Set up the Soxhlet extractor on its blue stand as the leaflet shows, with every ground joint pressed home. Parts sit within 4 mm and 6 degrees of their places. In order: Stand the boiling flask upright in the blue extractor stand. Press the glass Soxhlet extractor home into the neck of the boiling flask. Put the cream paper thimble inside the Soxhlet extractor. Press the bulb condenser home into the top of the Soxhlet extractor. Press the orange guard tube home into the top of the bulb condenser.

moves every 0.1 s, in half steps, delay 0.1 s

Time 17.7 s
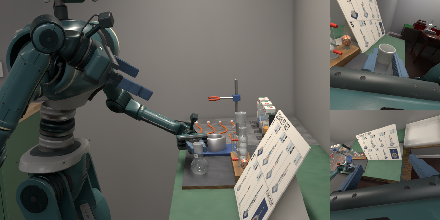C511 R489531483576554537526527407110e403562472 L526614633518504402402502482033e449578699

hold
hold
hold
hold
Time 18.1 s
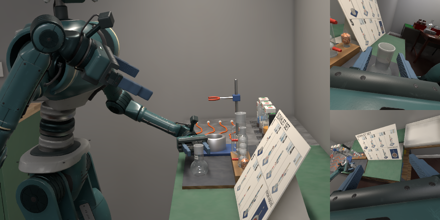C511 R489531483576554537526527407110e403562472 L526615633518504402402502482065e449579699

hold
L501500498501492503500
L504500498504482505500
L506500499506474506500
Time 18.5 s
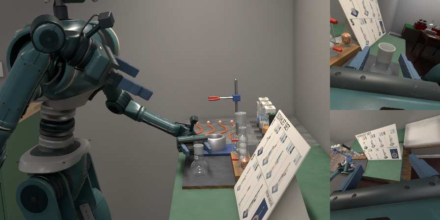C511 R489531483576554537526527407110e403562472 L526615633521505402402501479070e448579699

L506500499506468506500
L507500497506464506500
L507500497507462507500
L507500500507464507500
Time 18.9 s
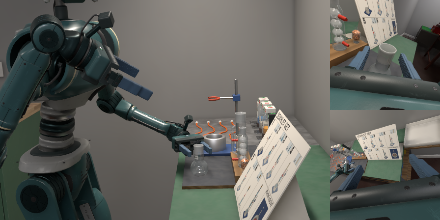C511 R489531483576554537526527407110e403562472 L527615633542510410409498458070e438578701

L508502503506464509500
L508502503504464508500
L506502502506464506500
L506502502507464507500
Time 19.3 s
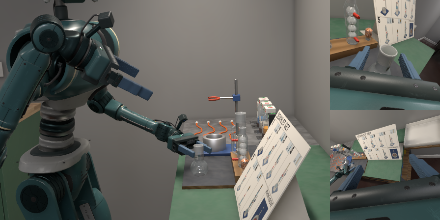C511 R489531483576554537526527407110e403562472 L529616633564518425425495434070e428578700

L508502503507464507500
L507502504507464507500
L506504506506462509500
L506504506506464509500
